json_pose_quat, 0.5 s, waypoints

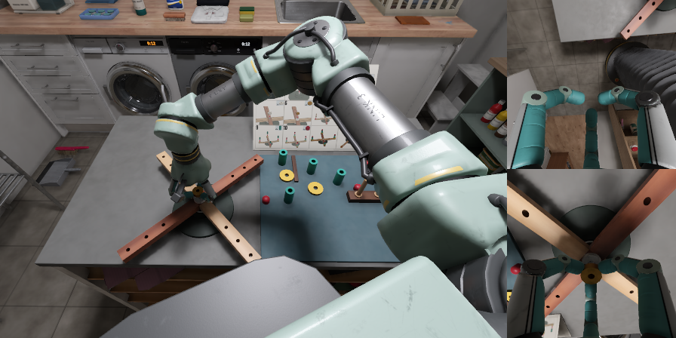R 494 -43 82, -1 0 -100, 88 48 0, 24, tips 0 -20 131, 17 9 131, -18 9 131. L 382 320 294, 0 0 -100, 3 -100 0, 22, tips 0 19 133, 17 -10 133, -16 -10 133. Base. Head -24 50. Camera 97 -29 627, 59 -26 -77, -40 -92 0
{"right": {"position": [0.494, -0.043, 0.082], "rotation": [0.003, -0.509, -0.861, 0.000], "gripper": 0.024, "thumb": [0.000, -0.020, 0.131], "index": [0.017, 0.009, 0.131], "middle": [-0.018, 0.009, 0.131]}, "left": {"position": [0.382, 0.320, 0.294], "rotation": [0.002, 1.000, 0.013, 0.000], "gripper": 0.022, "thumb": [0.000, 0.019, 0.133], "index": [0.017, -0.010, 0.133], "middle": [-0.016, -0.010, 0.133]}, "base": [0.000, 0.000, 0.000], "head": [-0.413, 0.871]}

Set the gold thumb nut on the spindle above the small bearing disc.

{"right": {"position": [0.494, -0.043, 0.072], "rotation": [0.002, -0.509, -0.861, 0.000], "gripper": 0.010, "thumb": [0.000, -0.015, 0.128], "index": [0.009, 0.004, 0.126], "middle": [-0.008, 0.005, 0.126]}, "left": {"position": [0.382, 0.319, 0.294], "rotation": [0.002, 1.000, 0.012, 0.001], "gripper": 0.023, "index": [0.017, -0.009, 0.133]}}
